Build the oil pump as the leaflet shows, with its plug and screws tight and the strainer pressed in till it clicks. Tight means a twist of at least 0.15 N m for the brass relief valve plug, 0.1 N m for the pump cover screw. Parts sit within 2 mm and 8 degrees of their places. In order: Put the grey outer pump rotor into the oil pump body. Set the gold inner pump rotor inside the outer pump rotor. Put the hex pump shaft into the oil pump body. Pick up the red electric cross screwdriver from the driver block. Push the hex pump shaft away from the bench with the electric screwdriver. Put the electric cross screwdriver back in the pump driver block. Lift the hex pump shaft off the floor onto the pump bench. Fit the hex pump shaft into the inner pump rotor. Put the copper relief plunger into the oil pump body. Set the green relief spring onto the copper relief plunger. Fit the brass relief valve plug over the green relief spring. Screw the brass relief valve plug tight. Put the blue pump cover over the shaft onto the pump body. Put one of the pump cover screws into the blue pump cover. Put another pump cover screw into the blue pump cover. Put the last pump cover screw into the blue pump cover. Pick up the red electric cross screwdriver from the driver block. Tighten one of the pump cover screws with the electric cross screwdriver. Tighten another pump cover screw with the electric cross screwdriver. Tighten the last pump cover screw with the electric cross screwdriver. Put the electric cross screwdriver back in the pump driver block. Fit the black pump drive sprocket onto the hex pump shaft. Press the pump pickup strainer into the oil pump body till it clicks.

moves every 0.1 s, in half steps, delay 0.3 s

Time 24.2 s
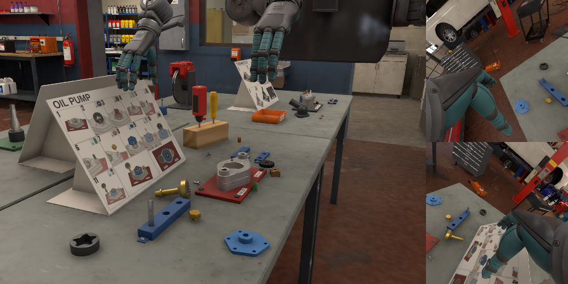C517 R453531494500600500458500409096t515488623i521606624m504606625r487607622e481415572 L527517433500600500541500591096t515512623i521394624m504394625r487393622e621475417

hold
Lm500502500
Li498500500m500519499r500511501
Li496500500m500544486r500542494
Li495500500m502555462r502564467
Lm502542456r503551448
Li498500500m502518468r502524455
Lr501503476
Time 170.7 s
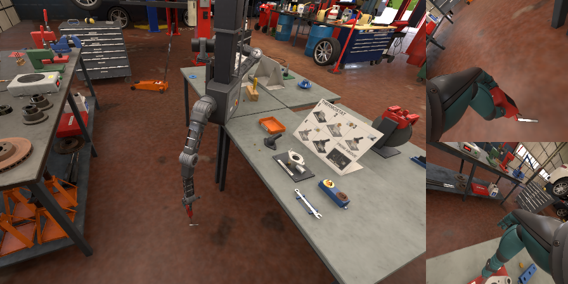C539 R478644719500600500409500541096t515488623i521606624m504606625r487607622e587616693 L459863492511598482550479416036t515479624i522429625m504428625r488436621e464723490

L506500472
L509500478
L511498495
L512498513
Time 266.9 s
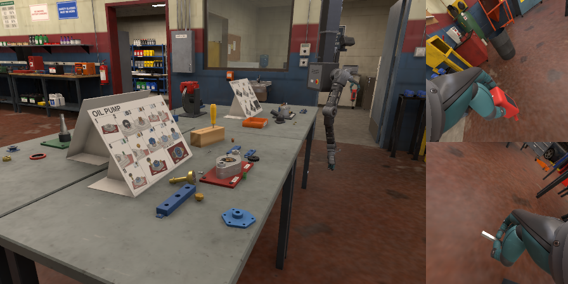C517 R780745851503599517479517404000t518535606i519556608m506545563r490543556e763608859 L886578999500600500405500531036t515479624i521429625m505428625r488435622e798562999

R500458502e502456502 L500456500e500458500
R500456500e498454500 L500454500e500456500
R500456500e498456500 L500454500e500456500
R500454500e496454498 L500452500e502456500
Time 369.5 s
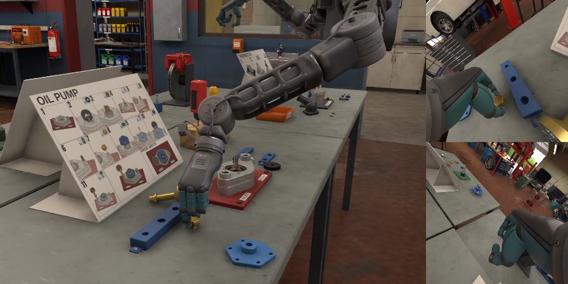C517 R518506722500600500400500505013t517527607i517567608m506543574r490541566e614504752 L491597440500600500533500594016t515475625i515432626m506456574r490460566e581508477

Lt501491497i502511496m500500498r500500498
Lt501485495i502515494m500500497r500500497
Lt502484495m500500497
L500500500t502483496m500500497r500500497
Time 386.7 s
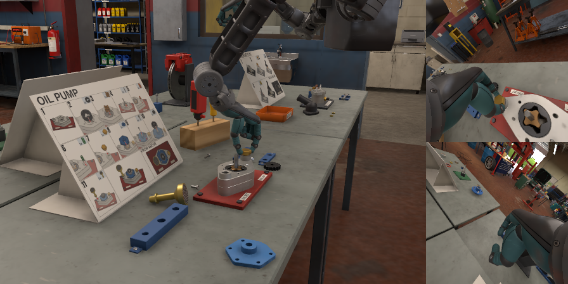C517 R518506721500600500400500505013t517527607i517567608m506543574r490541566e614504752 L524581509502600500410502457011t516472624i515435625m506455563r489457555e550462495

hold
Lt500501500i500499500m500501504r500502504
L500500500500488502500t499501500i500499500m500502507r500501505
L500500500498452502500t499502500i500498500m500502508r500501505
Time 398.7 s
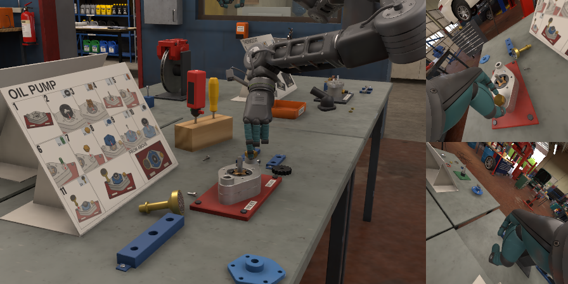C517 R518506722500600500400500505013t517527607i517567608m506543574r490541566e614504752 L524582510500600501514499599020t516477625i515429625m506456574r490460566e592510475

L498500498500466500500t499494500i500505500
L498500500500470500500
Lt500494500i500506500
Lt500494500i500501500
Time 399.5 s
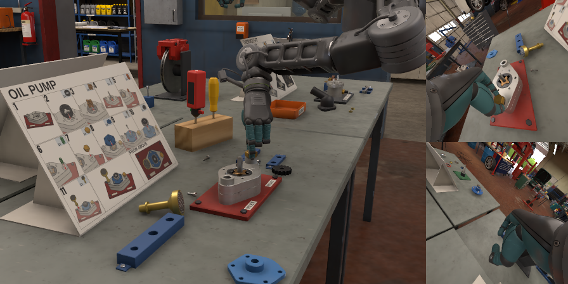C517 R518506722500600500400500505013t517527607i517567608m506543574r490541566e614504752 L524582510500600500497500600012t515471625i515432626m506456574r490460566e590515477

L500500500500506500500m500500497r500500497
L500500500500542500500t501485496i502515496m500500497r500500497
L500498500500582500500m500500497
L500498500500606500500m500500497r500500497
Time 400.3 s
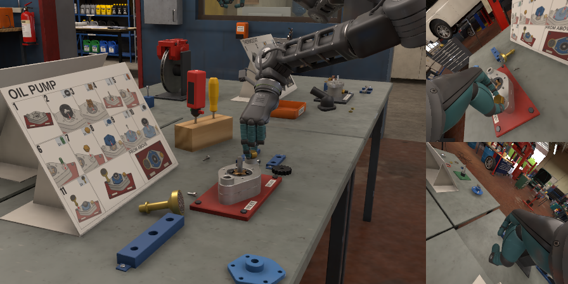C517 R518506722500600500400500505013t517527607i517567608m506543574r490541566e614504752 L524582510500600500550500587010t515470624i515435625m506456568r490460560e595502472

L500500500502610500500m500500497r499499498
L500500500502610500500
L500500500502610500500
L500500500502606500500m500499499r500498499
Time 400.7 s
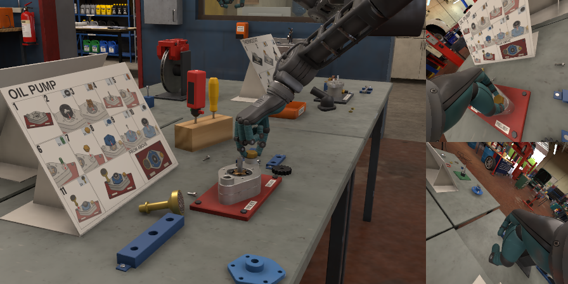C517 R518506722500600500400500505013t517527607i517567608m506543574r490541566e614504752 L524582509500600500596500529010t515470625i515435625m506456566r490460558e598477468

L498500500502600500500
L498500502502600500500
L498500502500604498500
L498500502500608498500
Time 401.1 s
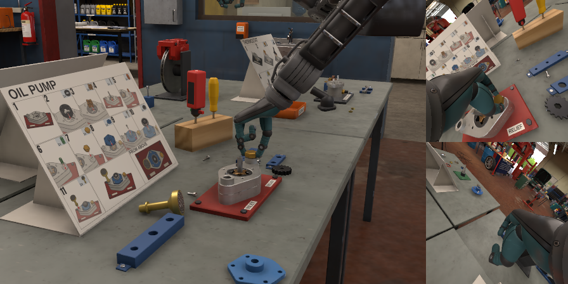C517 R518506722500600500400500505013t517527607i517567608m506543574r490541566e614504752 L524582509500600500593500464010t515470625i515434625m506456563r490458556e596464471

L498500504500608498500
L498500504502608498500
L498500504502610498500
L498500504500610498500
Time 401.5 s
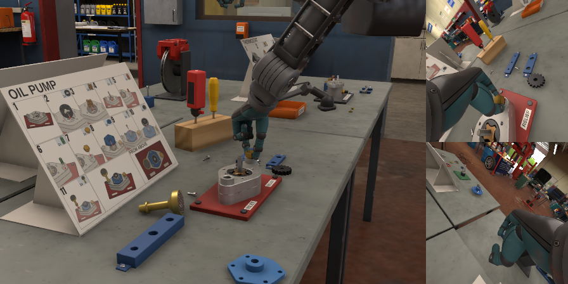C517 R518506721500600500400500505013t517527607i517567608m506543574r490541566e614504752 L524582509500600500546500411010t515471625i515435625m506455563r490457556e582461475

L498500504500610500500
L498500504500608500500
L498500504500608500500t499486496i502512497
L498500504500578498500t500494499i501506499
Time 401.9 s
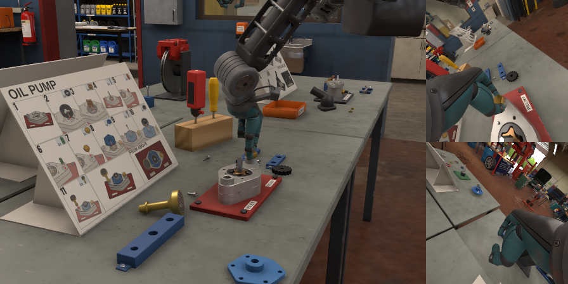C517 R518506721500600500400500505013t517527607i517567608m506543574r490541566e614504752 L524582509500600500464500407011t516471625i515435625m506455563r490457556e567464481

L498500504500538498500t500501500i500499500
Lt499503500i500497500
Lt499504500i500495500
Lt498506500i500494500m500500502r500501503
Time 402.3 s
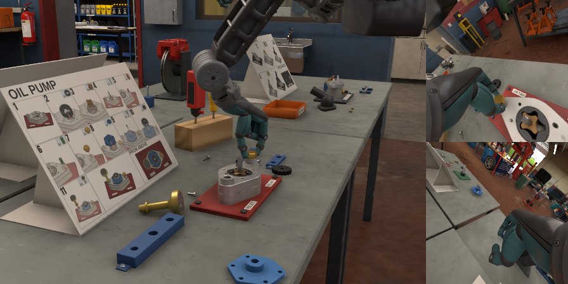C517 R518506722500600500400500505013t517527607i517567608m506543574r490541566e614504752 L524582509501600500416501446011t517472625i515435626m506455563r490457556e554464491

Lt499505499i500497500m500501507r500502506
Lt499502500m500502508r500502508
Lm500501507r500502506
L500500500500470502500t499499500m500500505r500501504
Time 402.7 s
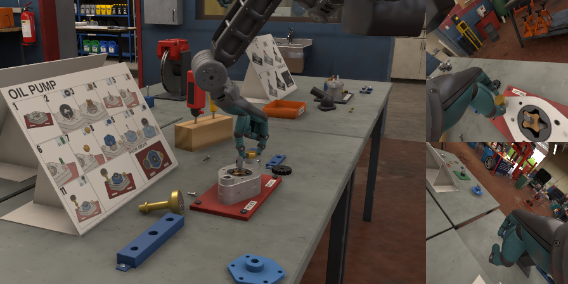C517 R518506722500600500400500505013t517527607i517567608m506543574r490541566e614504752 L524582510501600500415501447020t516477625i515429626m506455564r490458557e553464492

L500500500500426502500m500500502r500500502
L502500496500396500500m500500502r500500502
L502500496500388500500
L502500500500386500500
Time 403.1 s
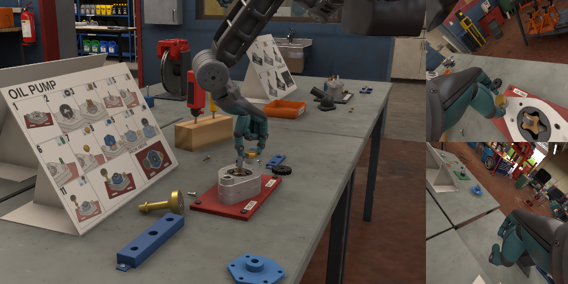C517 R518506722500600500400500505013t517527607i517567608m506543574r490541566e614504752 L523582510500600500423500436020t515478625i515429626m506457573r490460565e554464491

L502500502500386502500
L502500500500386502500e584484464
L500500500502388502500
L500500500502388502500
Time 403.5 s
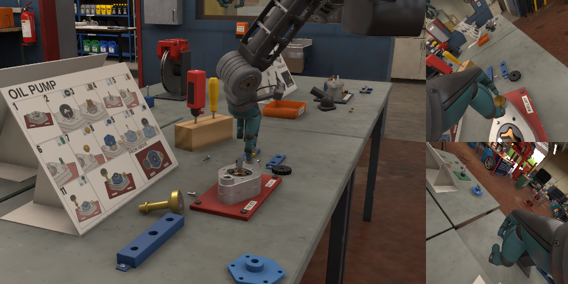C517 R518506722500600500400500505013t517527607i517567608m506543574r490541566e614504752 L524582509501600500490500401019t515478625i515429626m506457574r490460566e569464480

L500500500500388502500
L502500498498388500500
L502500498500388500500e570528478
L502502500500388500500
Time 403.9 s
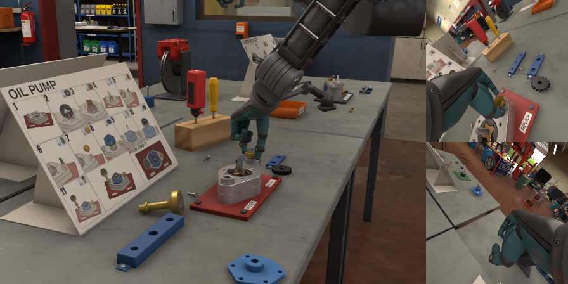C517 R518506722500600500400500505013t517527607i517567608m506543574r490541566e614504752 L524582510500600501563501423020t515478625i515429626m506457574r490460566e585461474

L498500502498388502500
L498500500498388502500
L498498498498388502500
L500498498498418500500
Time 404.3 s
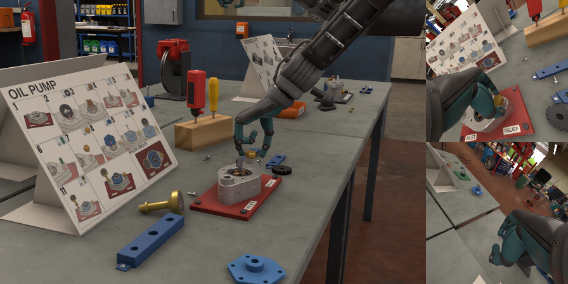C517 R518506722500600500400500505013t517527607i517567608m506543574r490541566e614504752 L524582509501600501598500480020t515478625i515429626m506457574r490460566e598466470

L498498500498462500500
hold
L498500496498500500500
hold
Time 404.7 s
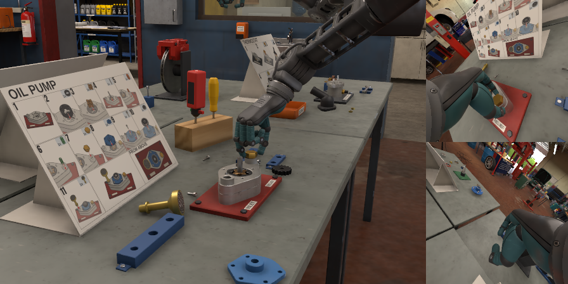C517 R518506722500600500400500505013t517527607i517567608m506543574r490541566e614504752 L524582510500600501585499552019t515478625i515429626m506457574r490460566e598480468

hold
hold
L500500500500482500500
L500500500498468500500t500494500i500506500
L500500502500474500500
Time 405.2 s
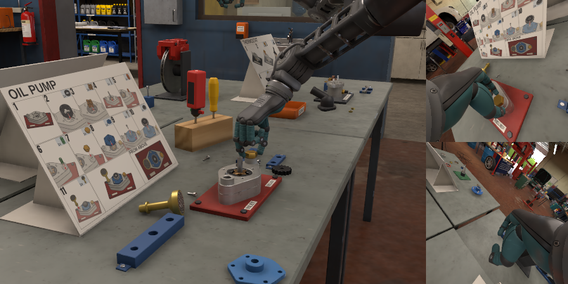C517 R518506722500600500400500505013t517527607i517567608m506543574r490541566e614504752 L524582510500600500585500553019t515478625i515429626m506457574r490460566e598482468

L500500500500488500500t500494500i500506500
Lt500495500i500501500
Lt500498500
Lt501486496i502516495m500500499r500500499
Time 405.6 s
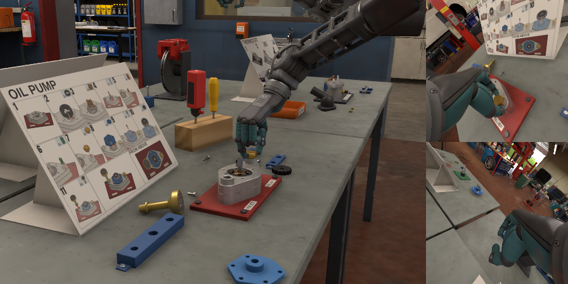C517 R518506722500600500400500505013t517527607i517567608m506543574r490541566e614504752 L524582510500600500576500565014t515474625i515432626m506457574r490460566e598487469

Lt503472489i505531488m500500497r500500497
Lt505462481i508540479
L500500500498508500500i508539480m500500497r500500497
L500500498500540500500i508539480m500500497r500500497
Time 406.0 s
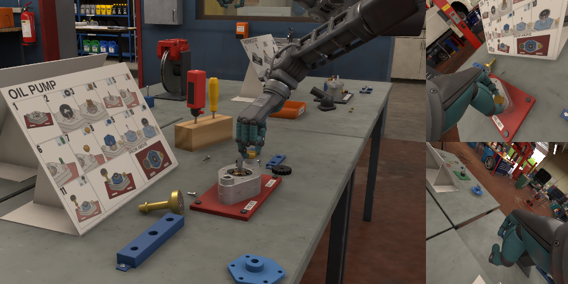C517 R518506722500600500400500505013t517527607i517567608m506543574r490541566e614504752 L524582510500600500575500566010t515470625i515433626m506457574r490460566e598487469

L500500498500576500500m500500497
L500498498500596500500m500500497r500500497
L498498500500602500500
L498500500500604500500t503463482m500500497r500499497
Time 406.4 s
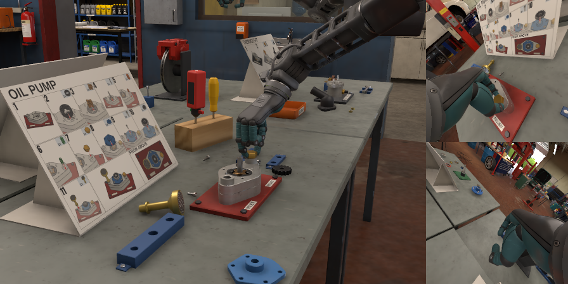C517 R518506722500600500400500505013t517527607i517567608m506543574r490541566e614504752 L524582510500600499578500563008t515469624i515435625m507457571r490460563e598484468

L498500500500604500500
L498500500502602500500m500500497r500499498
L498500502502598500500
L498500502502580500500m500499498r500499498e442476518
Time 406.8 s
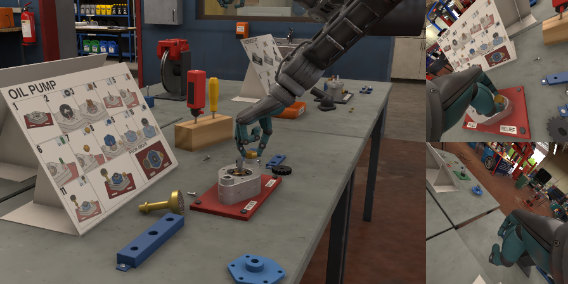C517 R518506721500600500400500505013t517527607i517567608m506543574r490541566e614504752 L524582509500600499600500494008t517469624i515435625m507457567r490460559e599469469

L498500502500556498500
L498500502500542498500
L498500502500538500500e478502506
L498500504500538500500
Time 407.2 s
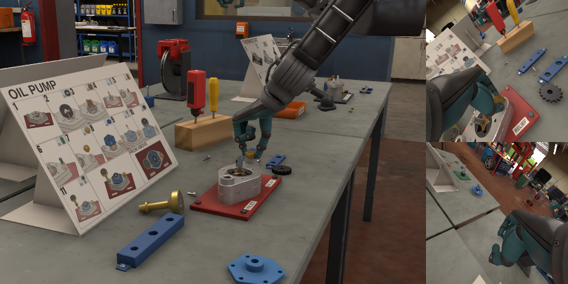C517 R518506721500600500400500505013t517527607i517567608m506543574r490541566e614504752 L524582509499600500576501435008t517469624i515435625m507456564r490459557e590461472

L498500504500538500500
L498500504500540500500
L498500504502538500500
L498500504502538500500t502463482m500499499r500499500
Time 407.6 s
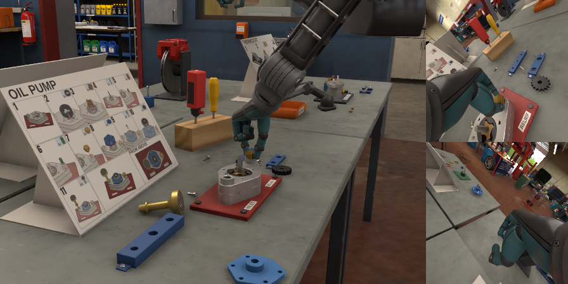C517 R518506721500600500400500505013t517527607i517567608m506543574r490541566e614504752 L524582509500600500555500416009t516469624i515435625m507456563r490458556e585461474

L498500504500538500500
L498500504500538500500
L498500504500538498500
L500500504500540498500
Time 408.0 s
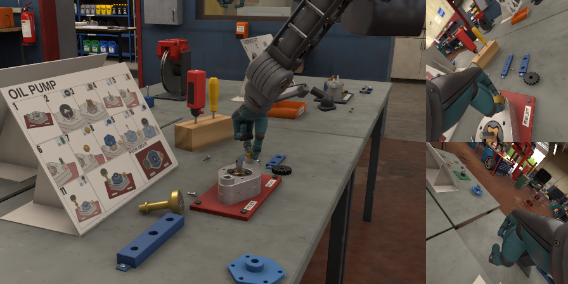C517 R518506721500600500400500505013t517527607i517567608m506543574r490541566e614504752 L524582509500600500534500406009t517469624i515435625m507456563r490458556e580462475

L500500506500540500500t499463482
L500500506500540500500
L502500504502538500500
L500500504502538500500
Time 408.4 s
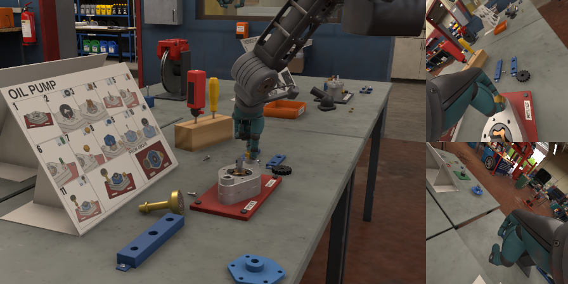C517 R518506721500600500400500505013t517527607i517567608m506543574r490541566e614504752 L524582509500600500505500400009t519469624i515435625m507455562r490457556e575464477

L502500504500538500500t496462481
L502500504500526498500
hold
Lt494462481i508539479
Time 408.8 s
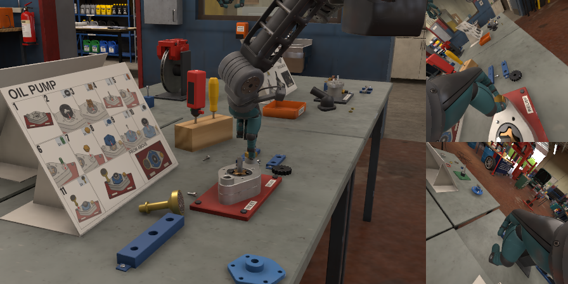C517 R518506721500600500400500505013t517527607i517567608m506543574r490541566e614504752 L523582509500600501479501402009t521469624i515436625m507455562r490457556e569465480

L502500504500502500500
hold
L500500502500500500500t493462481
hold
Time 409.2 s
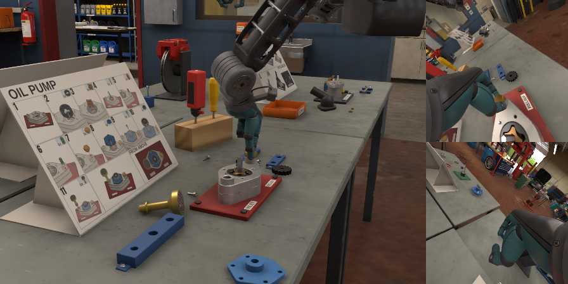C517 R518506721500600500400500505013t517527607i517567608m506543574r490541566e614504752 L523582509500600500469500405009t521469624i515436625m507455562r490457556e567465481

hold
Lt492463482
L500500500500500500500
hold
Lt491463481
hold
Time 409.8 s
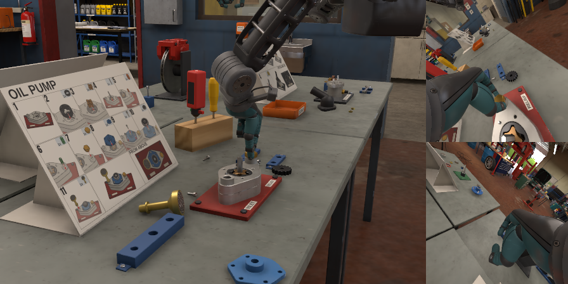C517 R518506721500600500400500505013t517527607i517567608m506543574r490541566e614504752 L523582509500600500469500405009t520469624i515436625m507455562r490457556e567465481

L500500502500500500500t494472489i506530487
L500500504500494500500t498492498i502509498
L502500504500490500500t501501500i500499500
Lt501503500i500496500
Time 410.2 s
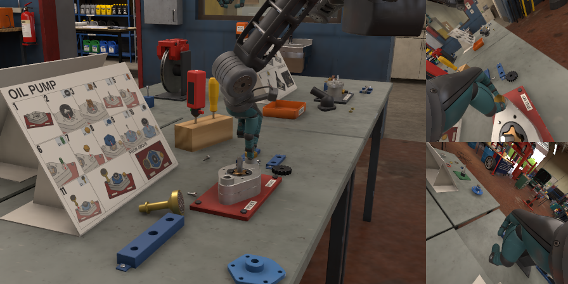C517 R518506722500600500400500505013t517527607i517567608m506543574r490541566e614504752 L524582509500600500470500405009t519469624i515435625m507455562r490457556e567465481

Lt500505500i500494500m500500501
L500500502t497508499i500491500m500501505r500502505
Lt495508499i500495500m500501506r500503506
Lt496504500i500498500m500500506r500503507
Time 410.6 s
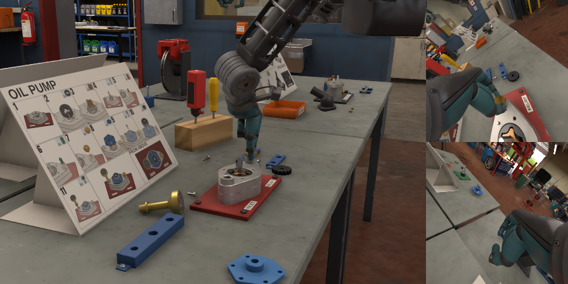C517 R518506722500600500400500505013t517527607i517567608m506543574r490541566e614504752 L524582509500600500475500403014t520473625i515433625m507455562r490457556e568464480

Lt498500500m500500506r500501506
Lm499501505
Lm499501504
Lt499499500
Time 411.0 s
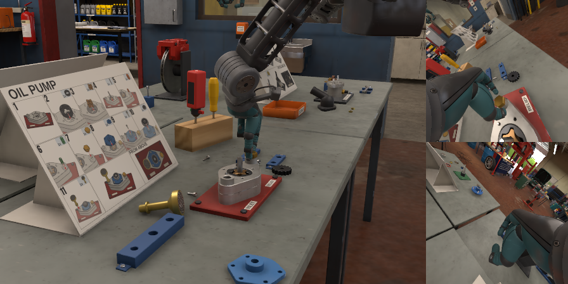C517 R518506722500600500400500505013t517527607i517567608m506543574r490541566e614504752 L524582510500600500475500403024t516481624i515427625m507455569r490460563e568464481

hold
L502500500m500500501
hold
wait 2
L500478500
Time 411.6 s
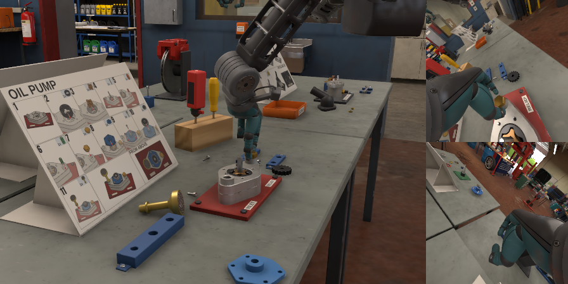C517 R518506722500600500400500505013t517527607i517567608m506543574r490541566e614504752 L524582509500600500475500403022t515479624i515427625m506457574r490460566e568464480

L500454498500498500500
L498444488500486500500
L498454476500470500500t500503500i500497500
L498472462500452500500
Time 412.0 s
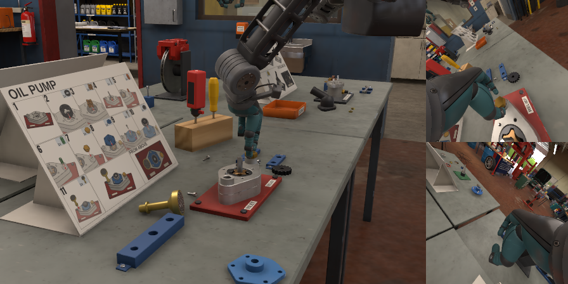C517 R518506722500600500400500505013t517527607i517567608m506543574r490541566e614504752 L524579510500600500475500403022t515479624i515427625m506457574r490460566e569463480

L498488452500440500500i500498500
L498500446500432500500
L498502444500430500500
L496500444500430500500
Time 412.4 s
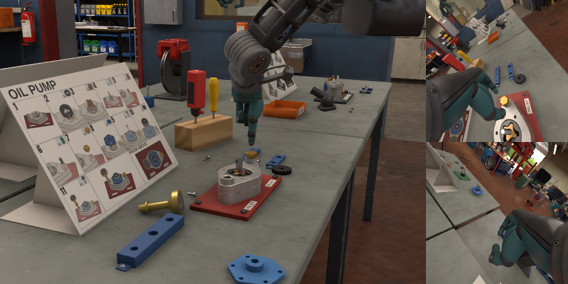C517 R518506722500600500400500505013t517527607i517567608m506543574r490541566e614504752 L523571504500600500499500400025t515481624i515424625m506457574r490460566e577458478

L496498444500430500500
L496500444498430502500
L496500444498430502500
L496500444500432500500
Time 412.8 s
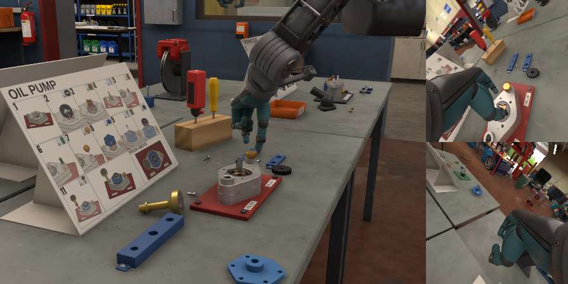C517 R518506722500600500400500505013t517527607i517567608m506543574r490541566e614504752 L523571493500600501545501411026t515482624i515424625m506457574r490460566e587456475

L496500446500432500500
L496500446498430500500
L498500446498430500500
L498500444500430500500
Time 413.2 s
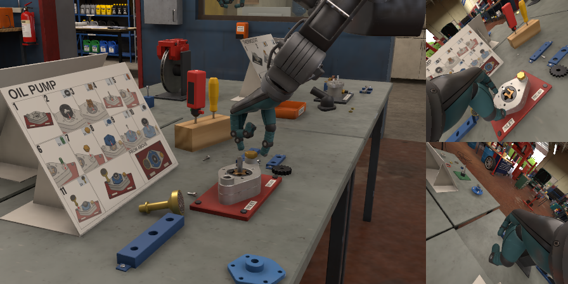C517 R518506722500600500400500505013t517527607i517567608m506543574r490541566e614504752 L522571482500600501582500442026t515482624i515424625m506457574r490460566e594453474

L496500444500432502500
L496500446500432502500
L496500446498430500500
L496500444498430500500
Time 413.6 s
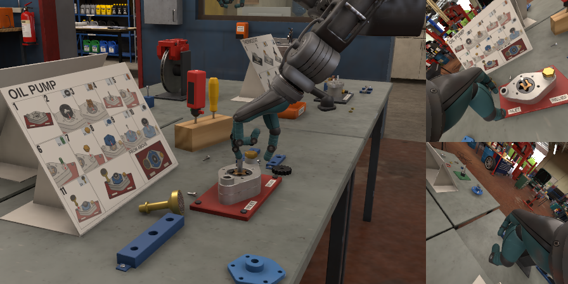C517 R518506722500600500400500505013t517527607i517567608m506543574r490541566e614504752 L521571471500600500599500488026t515482624i515424625m506457574r490460566e600453474

L494500444498430500500
L494500446500432500500
L494498444500432500500
L496498444498432500500
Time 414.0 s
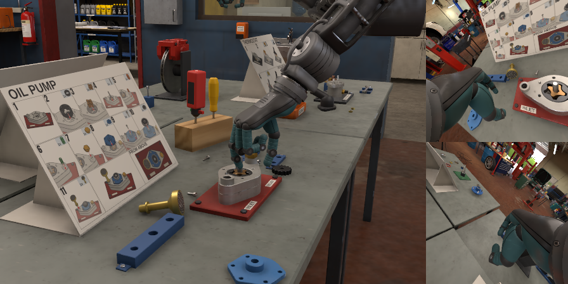C517 R518506722500600500400500505013t517527607i517567608m506543574r490541566e614504752 L521572460500600500594500535026t515482624i515424625m506457574r490460566e604455472

L496498444498430500500
L496500446498430500500
L494500444500430500500
L496500444500430500500
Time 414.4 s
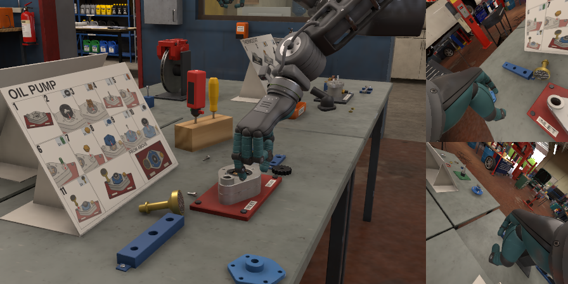C517 R518506722500600500400500505013t517527607i517567608m506543574r490541566e614504752 L520571448500600500566500575026t515482624i515424625m506457574r490460566e604460471

L496500444498430500500
L496500444498432500500
L496500444498432500500
L496498444498430500500
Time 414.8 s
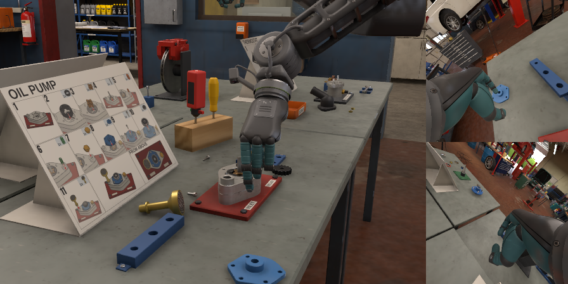C517 R518506722500600500400500505013t517527607i517567608m506543574r490541566e614504752 L519571437500600501523499597026t515482624i515424625m506457574r490460566e601470469

L496502446500432500500
L498514452500440500500
L500530462498454498500
L500548478498472498500
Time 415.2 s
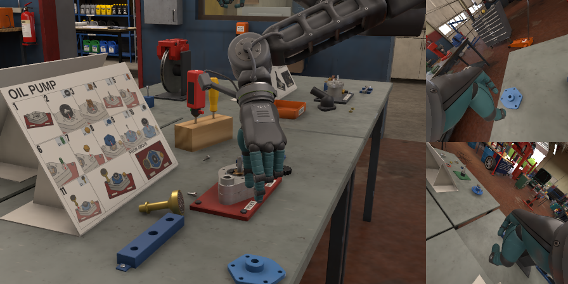C517 R518506722500600500400500505013t517527607i517567608m506543574r490541566e614504752 L518571426500600500475500597026t515482624i515424625m506457574r490460566e596486469

L498560490498488500500
L500554496
L500540500
L500520500
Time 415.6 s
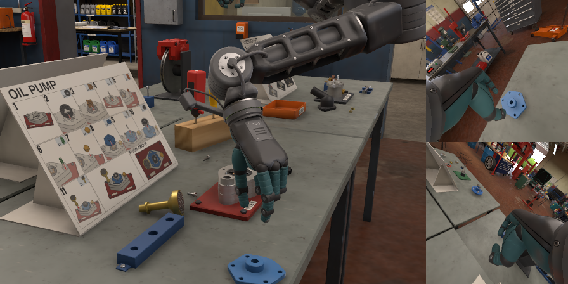C517 R518506722500600500400500505013t517527607i517567608m506543574r490541566e614504752 L518578420501600501449499586026t515482624i515424625m506457574r490460566e587502473

L500508500
hold
hold
hold
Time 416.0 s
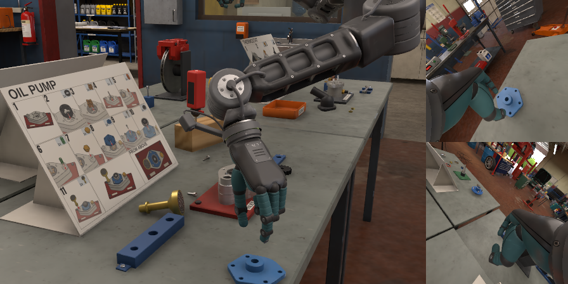C517 R518506722500600500400500505013t517527607i517567608m506543574r490541566e614504752 L518585420500600500449500586026t515482624i515424625m506457574r490460566e585507475

L500508492500498500500
L500520484
L502532480500498500500
L502538482500498500500
L502538488
L500532494
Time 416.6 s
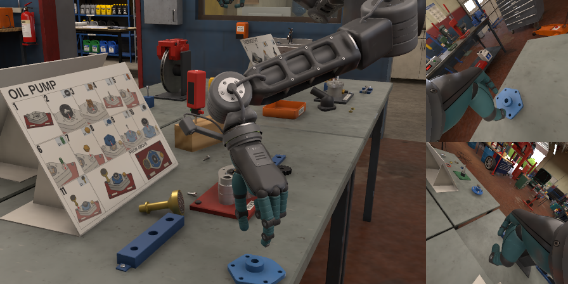C517 R518506722500600500400500505013t517527607i517567608m506543574r490541566e614504752 L518587418500600500448500585026t515482624i515424625m506457574r490460566e583509476

L500524498
L500516500
L500508498
hold
